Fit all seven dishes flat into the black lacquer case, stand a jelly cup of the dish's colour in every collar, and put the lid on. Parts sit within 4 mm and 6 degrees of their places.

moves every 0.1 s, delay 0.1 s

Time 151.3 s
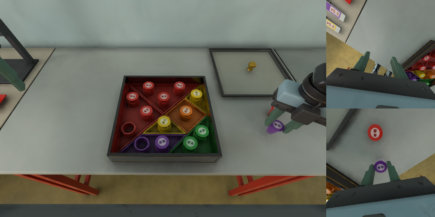C555 R571589303500600501587501450035e634532262 L415563310500600500592500540060e362521255 E500555

R446487493
R446488494
R445489494
R445491494e457487536
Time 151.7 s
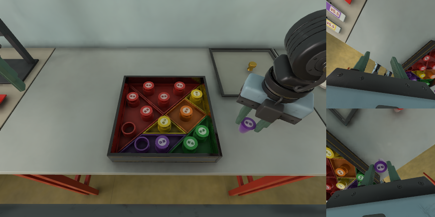C555 R548583300500600501587500450035e619526279 L415563310500600500592500540060e362521255 E500555

R445492494e453487533
R445493494e449489530
R445494494e448491526
R445495493e447493522
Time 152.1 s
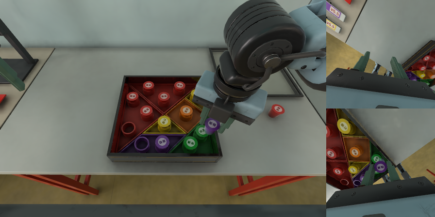C555 R524580298501600501586500450035e598521293 L415563310500600500592500540060e362521255 E500555

R445498493e447495518
R445500494e445496514
R447504494500501500500
R452508494
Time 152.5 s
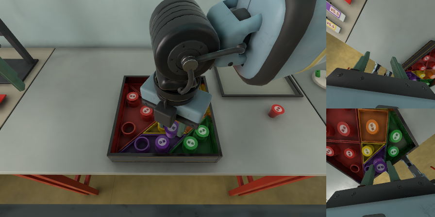C555 R500579295501600501586500450035e574519300 L415563310500600500592500540060e362521255 E500555

R466513496
R480515498
R492513499
R498508500
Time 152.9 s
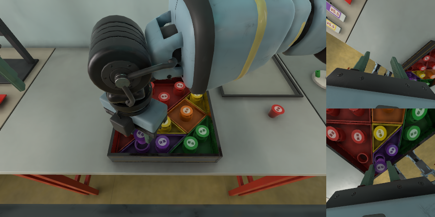C555 R487585294501600501586499449035e563523301 L415563310500600500592500540060e362521255 E500555

R500505500
R500503500
hold
hold
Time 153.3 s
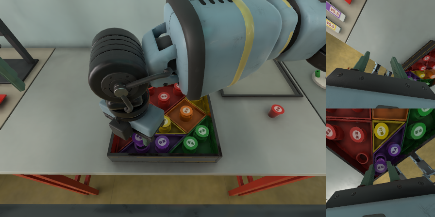C555 R486587294501600501586500449035e563524302 L415563310500600500592500540060e362521255 E500555

R500505501
R500510501499500500500
R500514500
R500516500
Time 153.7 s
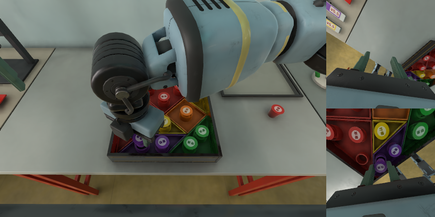C555 R487590294501600500586499449035e563526302 L415563310500600500592500540060e362521255 E500555

R500513500
R500508500
R500504500
hold
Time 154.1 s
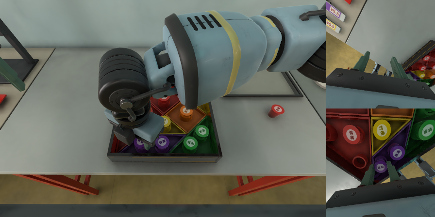C555 R487595294501600500586499449035e562528302 L415563310500600500592500540060e362521255 E500555

hold
hold
R500500500500500500507
hold
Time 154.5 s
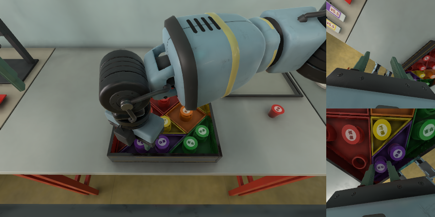C555 R487595294501600500586500449042e562528302 L415563310500600500592500540060e362521255 E500555

hold
hold
R500495500
R500487500
R507482502e508487498 Le500500500
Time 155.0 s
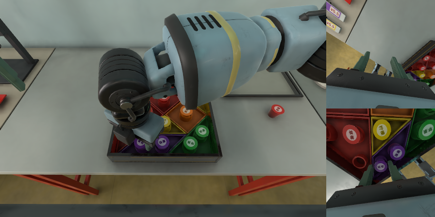C555 R486592294501600500586500449042e563527302 L415563310500600500592500540060e362521255 E500555

R519483506500502500500e520488498
R532487509500503500500e534491496
R544493512500504500500e546495494 Le500501500
R552498513500505500503e553500491
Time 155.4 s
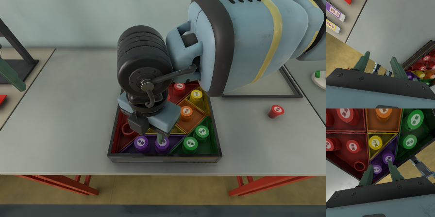C555 R499586297501600500584499446042e576523300 L415563309500600499592500540060e362521255 E500555

R553498515500506500500e554498487
R554502514500505500500
R553500515500505500500
R553501514500505499500
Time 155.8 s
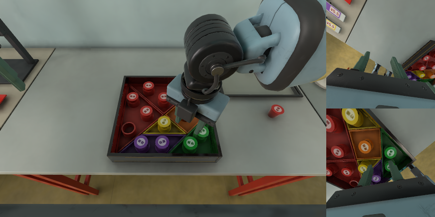C555 R522587303499600500579501439045e599524293 L415563310500600500592500540060e362521255 E500555

R553501514500506499500
R553502514500506499500e541503473
R553503514500505500500
R552502514500505500500
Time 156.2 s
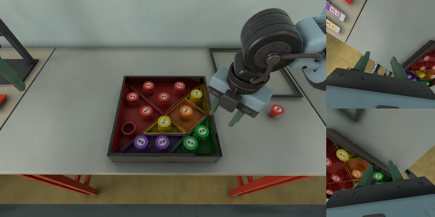C555 R545587309499600500574501433045e618527281 L415563310500600500592500540060e362521255 E500555

R552503514500505499500
R553503515500505499500
R553504515500505500500e525505470
R552505514500505500500e521505473
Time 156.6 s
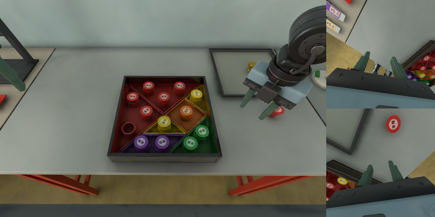C555 R568588315499600500569501427045e630530268 L415563310500600500592500540060e362521255 E500555

R549505513500505499500e516505477
R541505511500504499500e512504482
R529505508500503499500
R517506505501502500500
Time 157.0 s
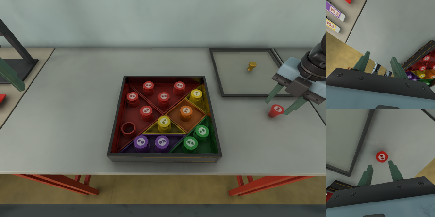C555 R586590320499600500564500423045e635532260 L415563310500600500592500540060e362521255 E500555

R507507502
R502506500
R500504500
hold
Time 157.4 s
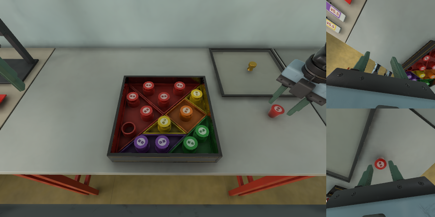C555 R588593320499600501564501423045e636533259 L415563310500600500592500540060e362521255 E500555

hold
hold
R499507500500500500497
R499513500
R500511500
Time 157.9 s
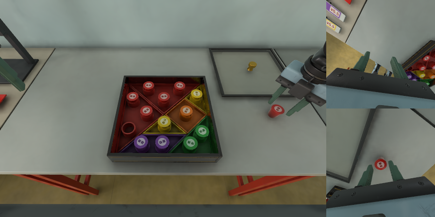C555 R588595320499600501564501423042e636534259 L415563310500600500592500540060e362521255 E500555

R500504501500500500497
hold
R500500500500500500497
hold
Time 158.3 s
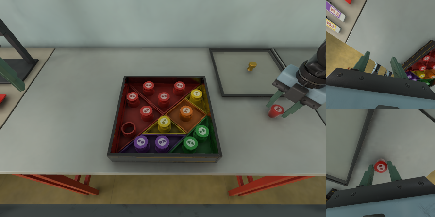C555 R588597320499600501564501423036e636534259 L415563310500600500592500540060e362521255 E500555

R500500500500500500497
hold
R499498500
R496491499
R491484499500501500500
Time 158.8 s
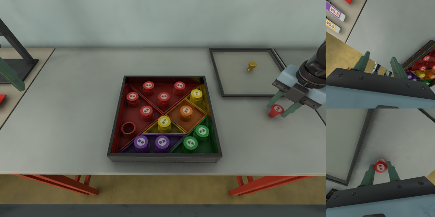C555 R587596320499600500564501423034e636534260 L415563310500600500592500540060e362521255 E500555

R476478497500503500500
R460476495500504500500e486486519
R450478493500504500500e481484525
R447484492499505500500e478488528
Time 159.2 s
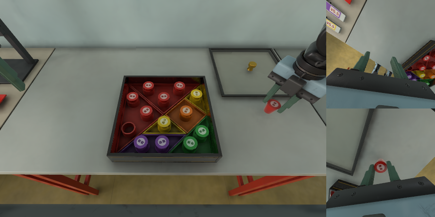C555 R577588319499600501561501421034e633530264 L415563310500600500592500540060e362521255 E500555

R446488492500505500500e472489531
R445490493500505500500e469488531
R445492493500505500500e467489530
R444493492500505501500e463489529
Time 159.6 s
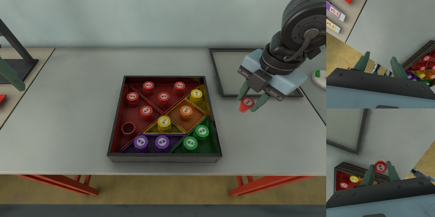C555 R551582316500600501554500416034e617523280 L415563310500600500592500540060e362521255 E500555

R444495492500505501500
R445497492500505500500
R444498492499505500500
R444498492500505501500
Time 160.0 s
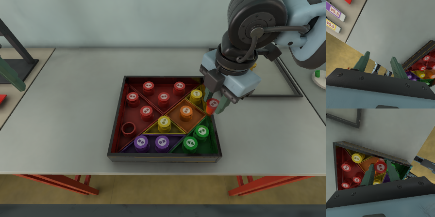C555 R527580312501600501548500412034e599521292 L415563310500600500592500540060e362521255 E500555

R444499492500504501500e451493517
R445500492500504500500
R445501492500505500500
R445503492500505500500
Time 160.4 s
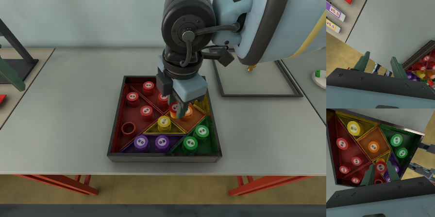C555 R503580309501600500541500409034e576519299 L415563310500600500592500540060e362521255 E500555

R446505493500505500500
R450507493500505501500
R462509494501503501500
R476510496501502501500
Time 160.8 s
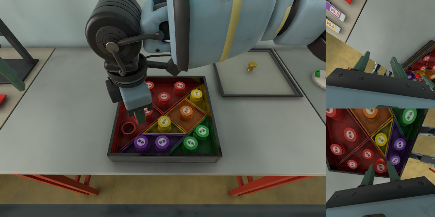C555 R481582306501600500534500406034e556521301 L415563310500600500592500540060e362521255 E500555

R489510499e488501499
R497508500e495502500
R500505500500500500500e498501500
Re499501500
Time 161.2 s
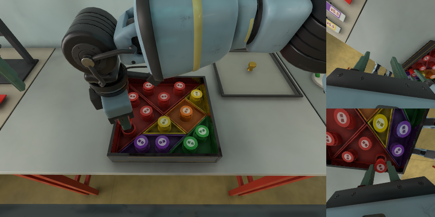C555 R476586306500600501533500406034e553522301 L415563310500600500592500540060e362521255 E500555

hold
R500500500
hold
hold
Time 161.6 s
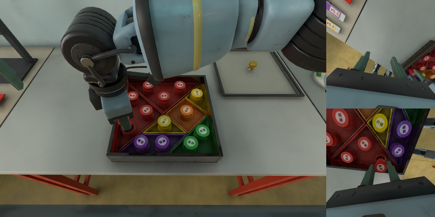C555 R476586306501600501533500406034e553521300 L415562309500600500592500540060e362520255 E500555

R501505500
R501509500
R500514500
R500516500501500500500
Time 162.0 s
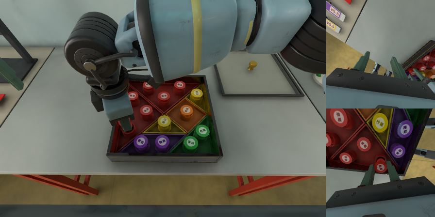C555 R477588306501600501533500406034e553522301 L415562309500600500592500540060e362520255 E500555

R500514500
R500509500
R500504500
hold
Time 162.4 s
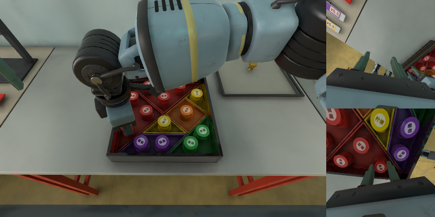C555 R477593306501600501533501406034e552525301 L415562309500600500592500540060e362520255 E500555

hold
R500500500500500500507
hold
hold
hold
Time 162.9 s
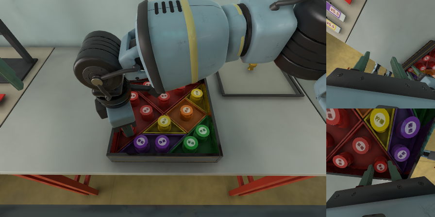C555 R477593306501600502533501406041e552525301 L415562309500600500592500540060e362520255 E500555

R500496501
R501488501
R509483506500501500500
R523483514500502500500
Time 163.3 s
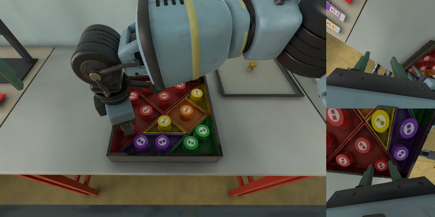C555 R478589307501600502533501406041e554523301 L415562309500600500592500540060e362520255 E500555

R536487522500503500500
R543491526500504500500
R545494528499504500511
R545496528499504500500e539497496
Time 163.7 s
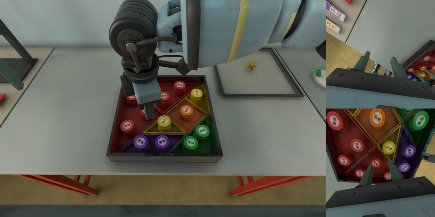C555 R495585317500600501528501404041e570521301 L415562309500600500592500540060e362520255 E500555

R546498528500504500500
R546499528501505500500
R546500528500505499500
R546499529500504499500
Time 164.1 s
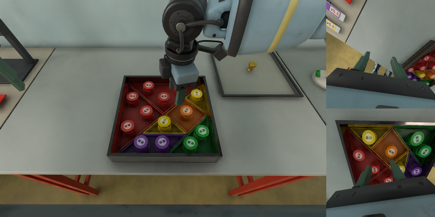C555 R515584329500600501521501402052e586522298 L415563310500600500592500540060e362521255 E500555

R546500528500504500500
R546501528500504500500
R546501528500504500500
R546501528500504500500e519502492
